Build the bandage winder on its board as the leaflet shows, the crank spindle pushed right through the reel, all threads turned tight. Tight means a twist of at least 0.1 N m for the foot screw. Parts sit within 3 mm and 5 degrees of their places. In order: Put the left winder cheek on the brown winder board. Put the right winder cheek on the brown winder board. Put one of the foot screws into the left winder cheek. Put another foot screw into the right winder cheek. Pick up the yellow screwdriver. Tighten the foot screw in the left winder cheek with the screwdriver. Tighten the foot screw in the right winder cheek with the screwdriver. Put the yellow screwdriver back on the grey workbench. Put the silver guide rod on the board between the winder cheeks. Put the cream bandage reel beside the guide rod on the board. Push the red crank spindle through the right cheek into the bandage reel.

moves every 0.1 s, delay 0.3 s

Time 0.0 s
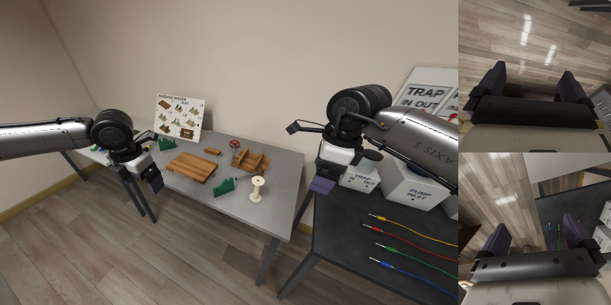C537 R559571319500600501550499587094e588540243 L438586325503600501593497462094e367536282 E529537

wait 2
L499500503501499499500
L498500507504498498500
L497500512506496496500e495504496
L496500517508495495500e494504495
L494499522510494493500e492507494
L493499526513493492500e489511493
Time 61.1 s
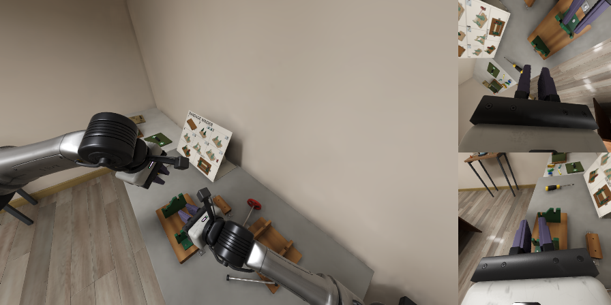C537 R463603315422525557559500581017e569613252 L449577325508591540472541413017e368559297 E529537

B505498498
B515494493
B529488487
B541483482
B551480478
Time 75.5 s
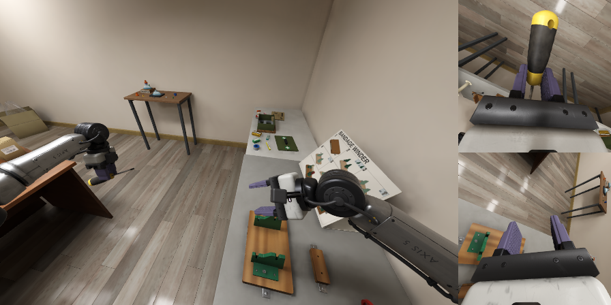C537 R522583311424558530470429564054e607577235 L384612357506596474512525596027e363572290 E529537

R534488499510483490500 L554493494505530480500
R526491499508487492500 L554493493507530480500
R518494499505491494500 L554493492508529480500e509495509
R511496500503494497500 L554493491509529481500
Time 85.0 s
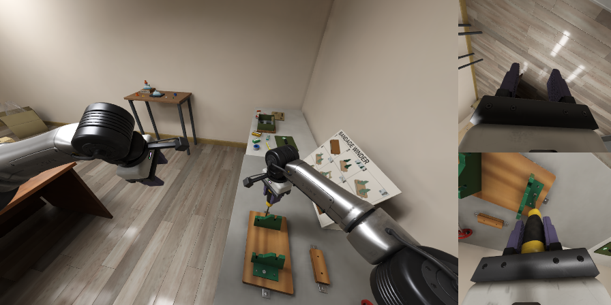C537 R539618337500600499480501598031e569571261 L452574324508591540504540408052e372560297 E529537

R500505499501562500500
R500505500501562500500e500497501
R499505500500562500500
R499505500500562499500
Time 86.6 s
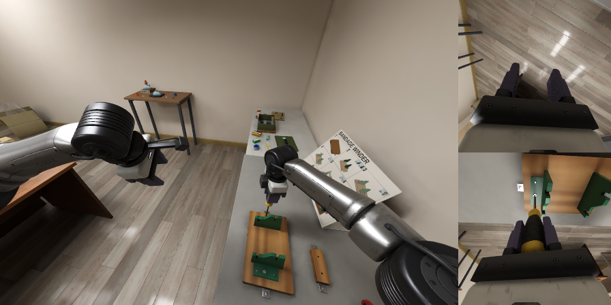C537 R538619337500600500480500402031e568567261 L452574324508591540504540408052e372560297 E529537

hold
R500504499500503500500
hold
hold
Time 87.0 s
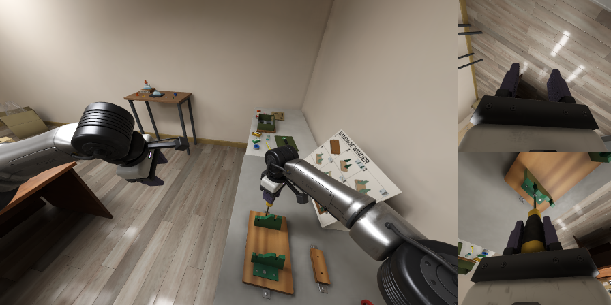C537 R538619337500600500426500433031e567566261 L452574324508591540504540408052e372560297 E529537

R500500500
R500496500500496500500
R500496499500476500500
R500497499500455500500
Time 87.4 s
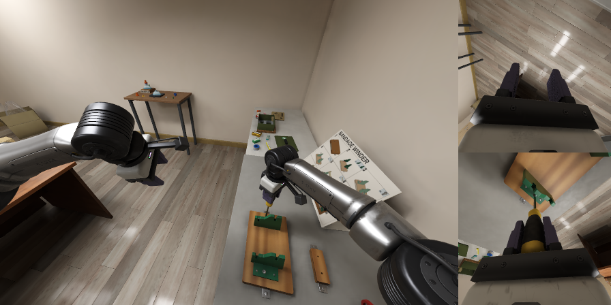C537 R538619337500600500424500435031e567566261 L452574324508591540504540408052e372560297 E529537

R500499500500444500500
R499499500501441500500
R499500500501440500500
R500500500500440500500
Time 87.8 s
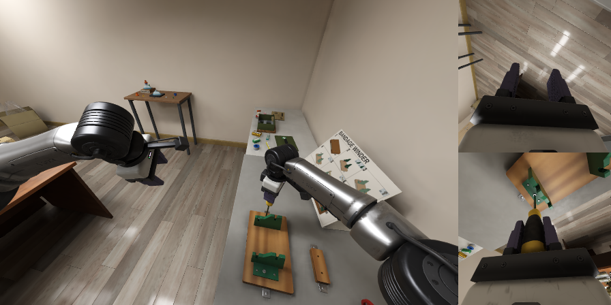C537 R538618337500600500449500414031e567566261 L452574324508591540504540408052e372559297 E529537

R500500500500441500500
R500500499500441500500
R500500499500441500500
R500500499500440500500
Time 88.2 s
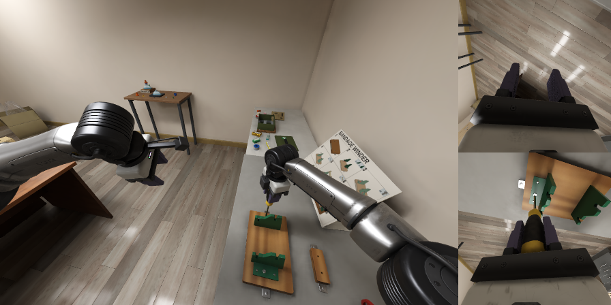C537 R538618337500600500531500405031e568567261 L452574324508591540504540408052e372559297 E529537

R500500500500440500500
R501500500500440500500
R500500500500441500500
R501499500500441500500
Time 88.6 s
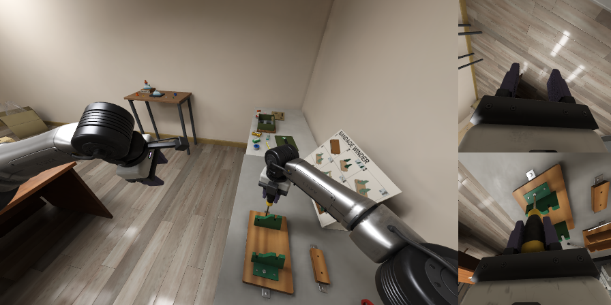C537 R538617336500600500592500461031e569568261 L452574324508591540504540408052e372559297 E529537

R501499500500441500500
R501500500500440500500
R500500500500440500500
R500500500500441500500
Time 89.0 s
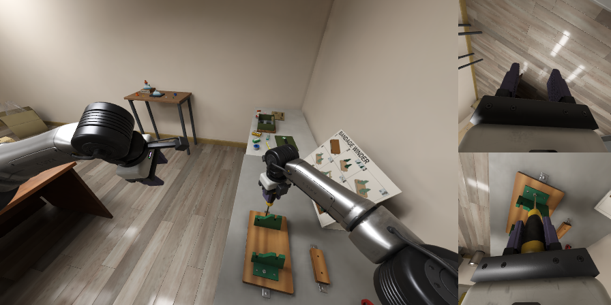C537 R538618336500600500590500544031e569570261 L452574324508591540504540408052e372559297 E529537

R500500501500441500500
R501500501500440500500
R500500501500440500500
R500500500500445500500
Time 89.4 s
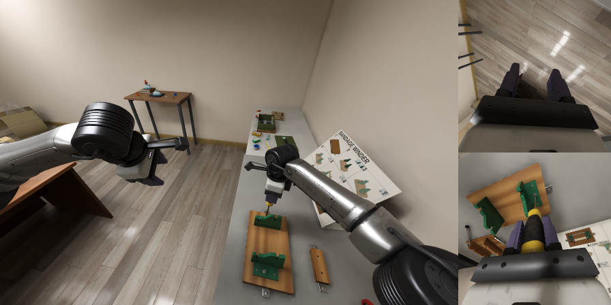C537 R538617336500600500525500597031e569570261 L452574324508591540504540408052e372559297 E529537

R500500500500465500500
R500500500500486500500
hold
hold
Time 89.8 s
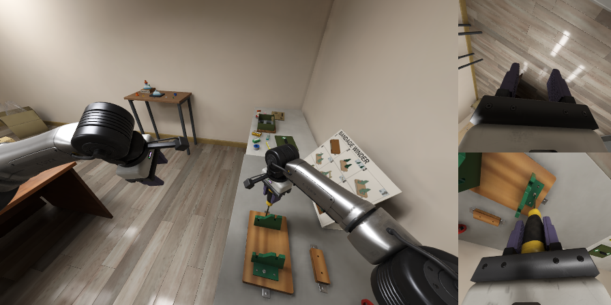C537 R538618337500600500445500583031e569571261 L452574324508591540504540408052e372559297 E529537

R500503500
R501506500500504500500
R501505500500524500500
R500503500500546500500
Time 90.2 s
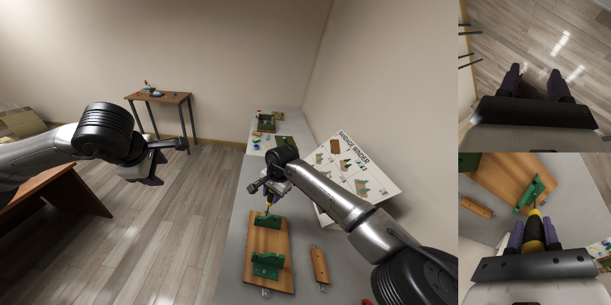C537 R538618337500600500435500576031e569571261 L452574324508591540504540408052e372559297 E529537

R500503499500557500500
R500503499501559500500
R500503499501560500500e502496500
R499503500500560500500
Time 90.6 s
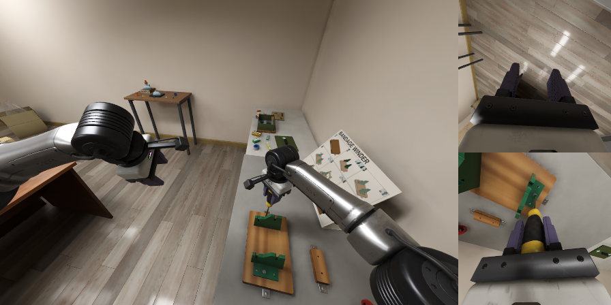C537 R539619337500600499463500593031e569572261 L452574324508591540504540408052e372560297 E529537

R499503500500560500500
R499503500500560499500
R499503500501561499500
R500503500501560500500
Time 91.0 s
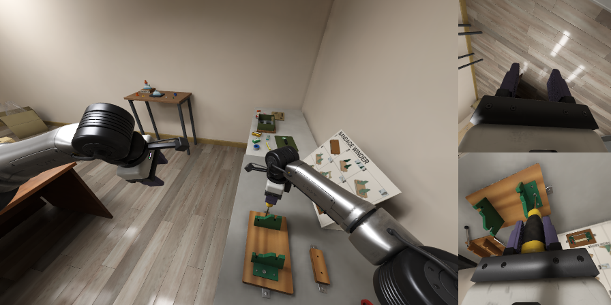C537 R537622337499600499554501584031e567574262 L450578325508591540504540408052e370563298 E529537

R500503500501560500500
R500503500500560500500
R500503501500560499500
R500503501500560499500
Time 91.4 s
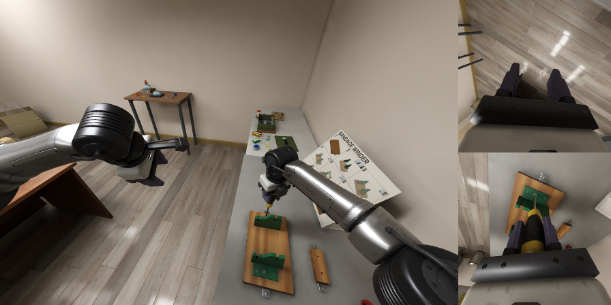C537 R537623337499600500599501514031e568573262 L450578325508591540504540408052e370563298 E529537

R500503500500560499500
R500503500501561499500
R501503500500561499500
R501503501500560500500
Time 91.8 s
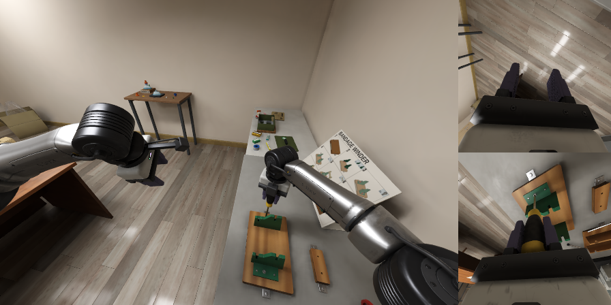C537 R536623337500600499576500435031e567572262 L450578325508591540504540408052e370563297 E529537

R501503500500560500500
R501503500500560499500
R501503500500560499500e498494499
R501503500500556500500 Le498498498
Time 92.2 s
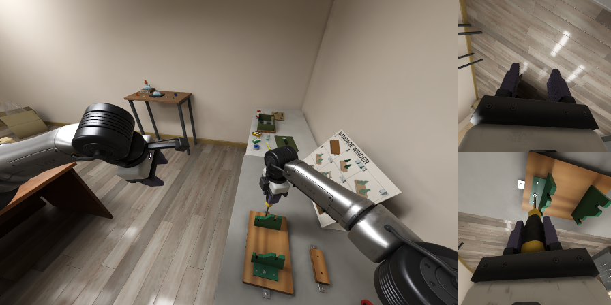C537 R536623338500600500500500400031e566572262 L450578325508591540504540408052e370563298 E529537

R501503500500537500500
hold
hold
hold
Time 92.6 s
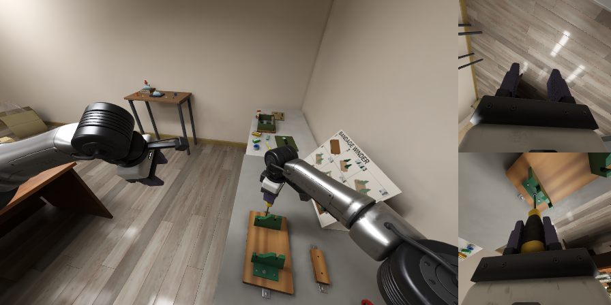C537 R538619337500600500428500431031e567566261 L452574324508591540504540408052e371559296 E529537

R500499499
R500496499500497500500
R500495500500477500500
R500497500500455500500
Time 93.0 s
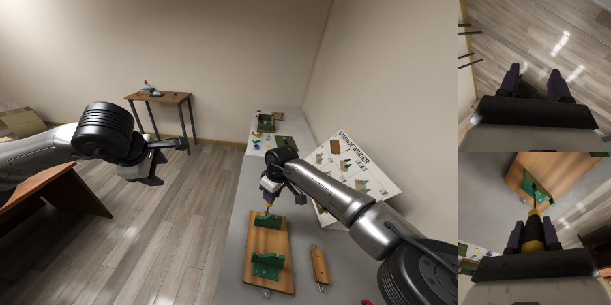C537 R538619337500600500424500435031e567566261 L452574324508591540504540408052e371559296 E529537

R500499500500443500500
R500500499500441500500
R500500500500441500500
R500500500500441500500
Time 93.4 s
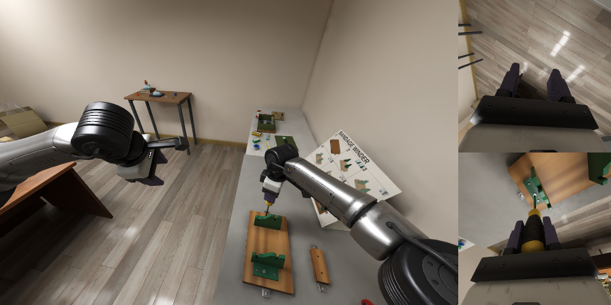C537 R538617337500600500468500405031e567566261 L452574324508591540504540408052e371559296 E529537

R500500500500441500500
R500500499501441500500
R500500499501440500500
R500500499500440500500
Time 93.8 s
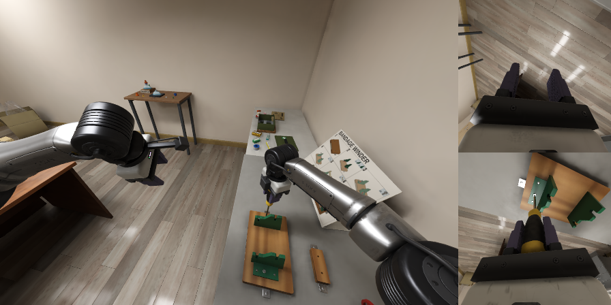C537 R538618337500600500550500414031e568567261 L452574324508591540504540408052e371559296 E529537

R500500500500440500500
R500500500500441500500 L500500500
R500500500500441500500
R500500500500441500500
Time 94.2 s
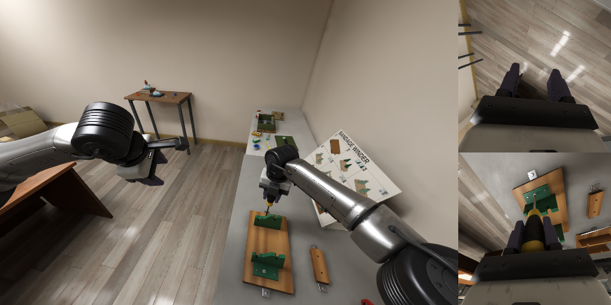C537 R538618336500600500598500482031e569569261 L452574324508591540504540408052e371559296 E529537

R501500500500441500500
R501499500500440500500
R501499500500440500500
R500500500500441500500
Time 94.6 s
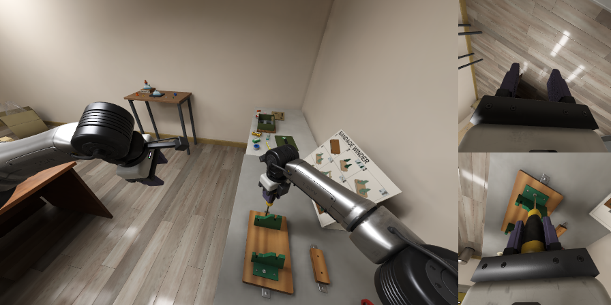C537 R538618336500600500578500562031e569570261 L452574324508591540504540408052e371559297 E529537

R500500501500441500500
R500500501500441500500
R501500501500440500500
R501500500500444500500
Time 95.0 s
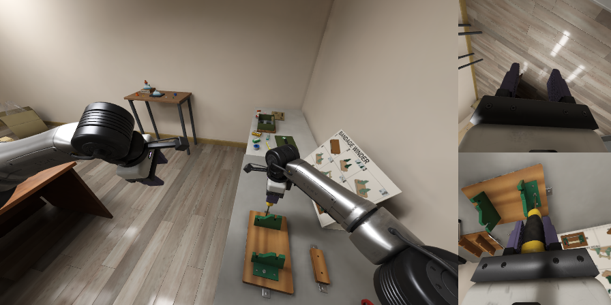C537 R538618336500600500515500599031e569570261 L452574324508591540504540408052e371559296 E529537

R500500500500465500500
R500500500500486500500
hold
hold
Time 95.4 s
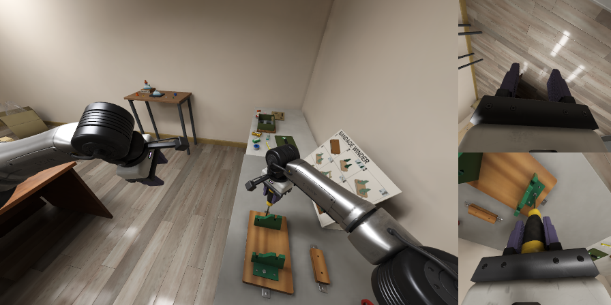C537 R539618337500600500437500577031e569571261 L452574324508591540504540408052e372559297 E529537

R500503500
R500506500500505500500
R500505500500524500500
R500503500500545500500
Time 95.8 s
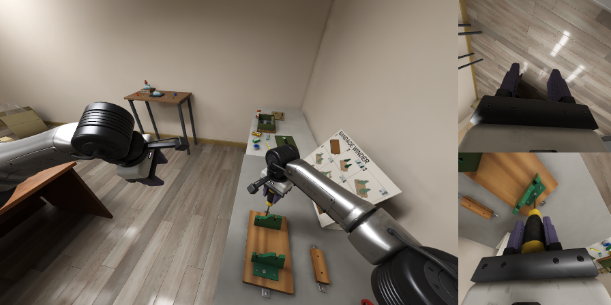C537 R539618337500600500435500576031e569571261 L452574324508591540504540408052e372559297 E529537

R500503499500557499500
R499503499501560499500
R500503499501560499500
R500503500500560500500
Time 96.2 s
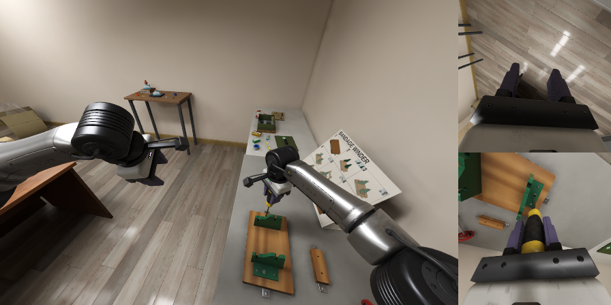C537 R539619337499600499472500596031e569572261 L452574324508591540504540408052e371559296 E529537

R500503500500560500500
R499503500500561499500
R499503500500560499500
R500503500500560499500
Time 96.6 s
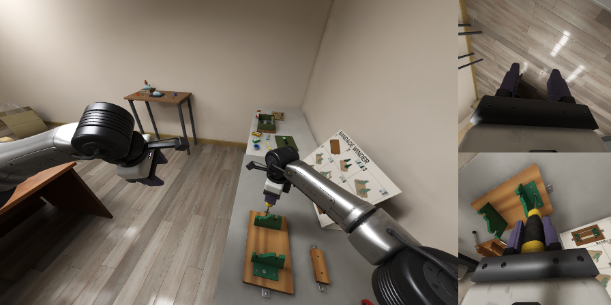C537 R538619336499600499554501584031e569571261 L452574324508591540504540408052e371559296 E529537

R500503500501560499500e500496500
R500503500501560499500
R500503500500560499500
R500503500500561500500
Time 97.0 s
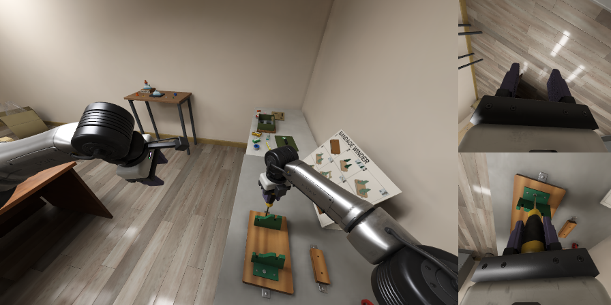C537 R538619336500600499600500503031e569570261 L452574324508591540504540408052e371559296 E529537

R500503500500560500500
R500503500500560500500
R500503500500560499500
R500503500500560499500
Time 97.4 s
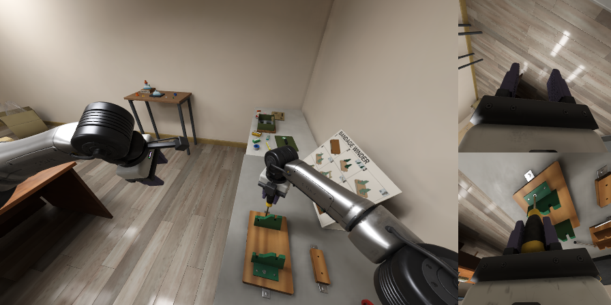C537 R538619337499600500568500427031e568569261 L452574324508591540504540408052e371559296 E529537

R501503500500561500500
R501503500500560500500
R501503500500560500500
R500503500500556500500
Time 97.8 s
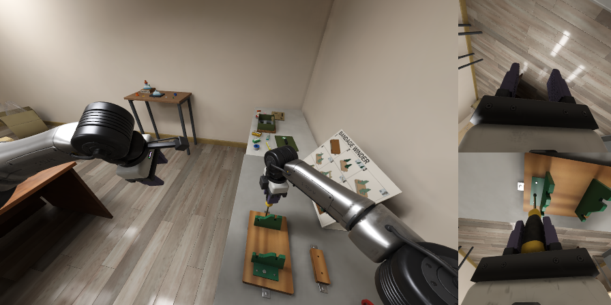C537 R538619337500600500489500401031e568568261 L452574324508591540504540408052e372559296 E529537

R501503500500537500500
hold
R500503500
hold
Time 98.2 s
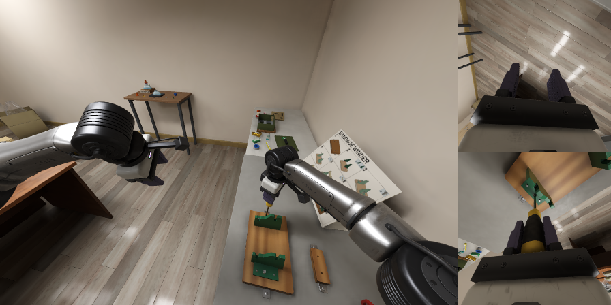C537 R538619337500600500428500431031e568567261 L452574324508591540504540408052e371559296 E529537

R500502500
R500499500
R500496500500497500500
R500495500500477500500
R500497500500455500500
R500500500500443500500
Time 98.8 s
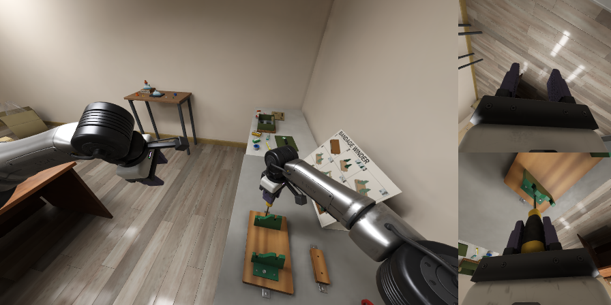C537 R538619337500600500425500434031e567567261 L452574324508591540504540408052e371559296 E529537

R500500499500441500500
R500500499500441500500
R500500500500441500500
R499500500500441500500
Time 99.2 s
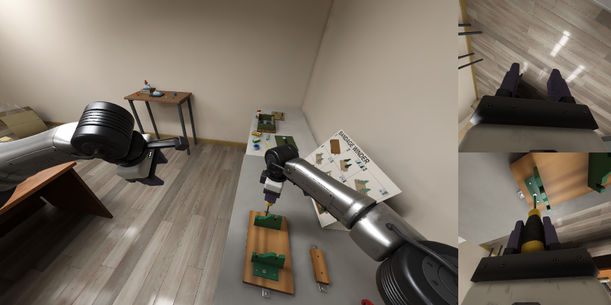C537 R538618337500600500478500402031e568567261 L452574324508591540504540408052e372559296 E529537

R499499499500440500500
R500500499500440500500
R501500500500440500500
R500500500500441500500
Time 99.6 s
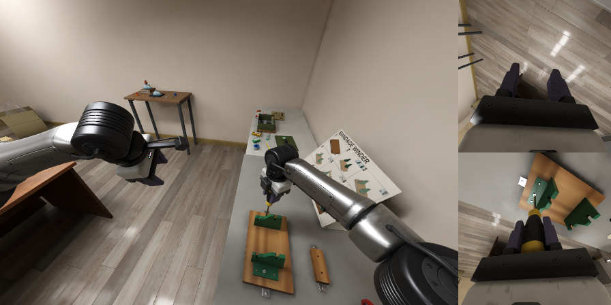C537 R538618337500600500559500420031e568568261 L452574324508591540504540408052e372558296 E529537

R500500500500441500500
R501500499500441500500
R501499500500441500500
R501499500500440500500
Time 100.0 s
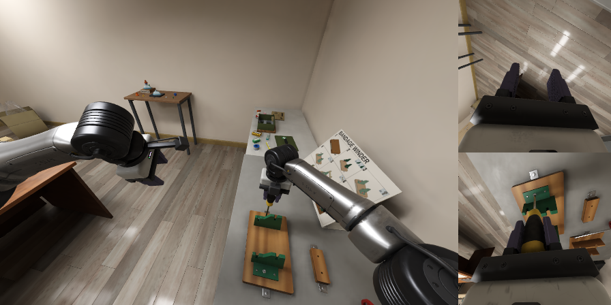C537 R538618336500600500600500492031e568570261 L452574324508591540504540408052e372558297 E529537

R500500500500440500500
R500500500500440500500
R500500501500441500500
R501500501500441500500
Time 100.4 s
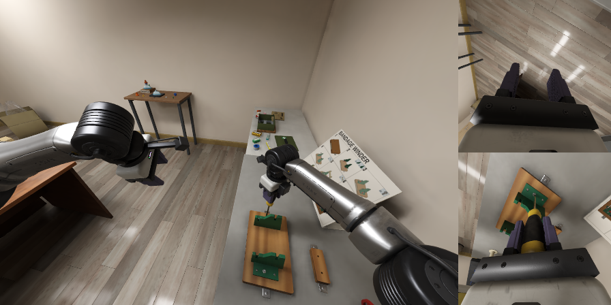C537 R538618336501600500571500571031e569570261 L452574324508591540504540408052e371559297 E529537

R500500500500441500500
R500500500500441500500
R500500501499444500500
R501500501499464500500
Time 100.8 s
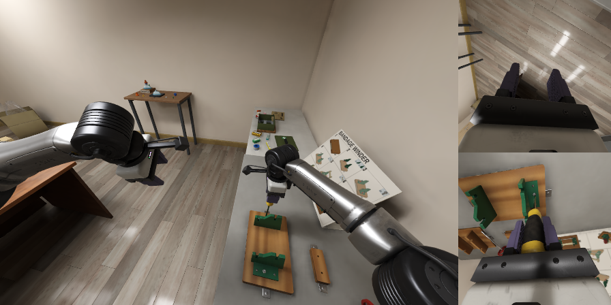C537 R539618337500600500493500600031e569571261 L452574324508591540504540408052e371559297 E529537

R500499500500486500500
hold
hold
R500504501
